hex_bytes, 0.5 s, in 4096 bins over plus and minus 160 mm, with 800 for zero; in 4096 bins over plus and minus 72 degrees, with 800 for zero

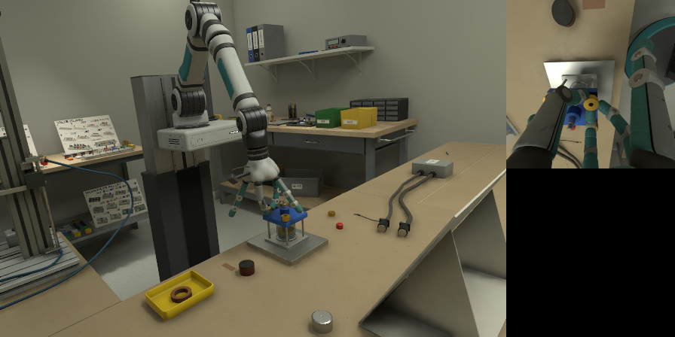R 11 343 882, 8 100 -1, 24 -1 97, 20, tips 0 -17 147, 97 -31 142, 11 15 147, -11 15 147, -97 -31 142. Camera 465, -2 25 97, 100 8 0

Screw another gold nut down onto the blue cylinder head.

80B8078317FD8027F2F72800800800800800800800800800800800800800800800
